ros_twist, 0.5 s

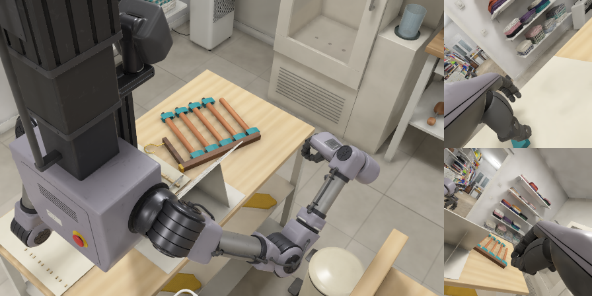R 602 -249 1142, 17 47 -87, 30 81 50, 0, tips 15 41 124, 21 51 125, 5 49 125, -12 41 60, -27 39 55. L 288 395 881, 1 5 -100, -23 -97 -5, 58, tips 14 -10 124, 24 -83 125, 5 -84 125, -11 -40 66, -27 -38 59. Base. Camera -393 -623 2231, 56 39 -73, 62 -79 5

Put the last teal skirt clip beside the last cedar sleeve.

right_twist: {linear: {x: 0.000, y: 0.000, z: 0.000}, angular: {x: 0.00, y: 0.00, z: 0.00}}
right_gripper: {position: 0.000}
right_thumb: {thumb_x: 0.000, thumb_y: 0.000, thumb_z: 0.000}
right_index: {index_x: 0.000, index_y: 0.000, index_z: 0.000}
right_middle: {middle_x: 0.000, middle_y: 0.000, middle_z: 0.000}
right_ring: {ring_x: 0.000, ring_y: 0.000, ring_z: 0.000}
right_little: {little_x: 0.000, little_y: 0.000, little_z: 0.000}
left_twist: {linear: {x: -0.098, y: -0.006, z: -0.025}, angular: {x: 0.01, y: -0.02, z: 0.43}}
left_gripper: {position: 0.059}
left_thumb: {thumb_x: 0.000, thumb_y: 0.000, thumb_z: 0.000}
left_index: {index_x: 0.000, index_y: 0.000, index_z: 0.000}
left_middle: {middle_x: 0.000, middle_y: 0.000, middle_z: 0.000}
left_ring: {ring_x: 0.000, ring_y: 0.000, ring_z: 0.000}
left_little: {little_x: 0.000, little_y: 0.000, little_z: 0.000}
cmd_vel: {linear: {x: 0.000, y: 0.000}, angular: {z: 0.000}}
